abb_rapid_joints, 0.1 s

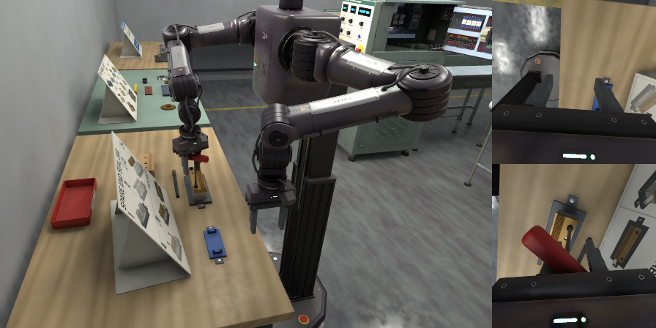R joints 83 8 -108 97 -72 -9 64, 368 26 127, -1 0 -100, 90 43 0, 35. L joints 89 113 -111 133 -73 -15 17, 226 410 168, 0 0 -100, 100 0 0, 64. Torso joints 900. Base. Camera 478 1036 725, -25 -83 -49, -96 26 4
T_ROB_R: MoveAbsJ [83.4,7.9,-107.8,97.5,-72.2,-8.7,63.9], vmax, fine, tool0;
T_ROB_R: g_MoveTo 34.8;
T_ROB_L: MoveAbsJ [88.6,113.3,-111.0,132.6,-72.8,-14.6,16.9], vmax, fine, tool0;
T_ROB_L: g_MoveTo 63.7;
Set_torso [900.2];
Set_base [0.0,0.0,0.0];

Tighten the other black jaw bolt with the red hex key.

T_ROB_R: MoveAbsJ [82.8,7.5,-107.0,96.6,-72.8,-8.9,69.1], vmax, fine, tool0;
T_ROB_R: g_MoveTo 0.0;
T_ROB_L: MoveAbsJ [88.6,113.3,-111.0,132.4,-72.8,-14.5,16.7], vmax, fine, tool0;
Set_base [0.0,-0.1,0.0];
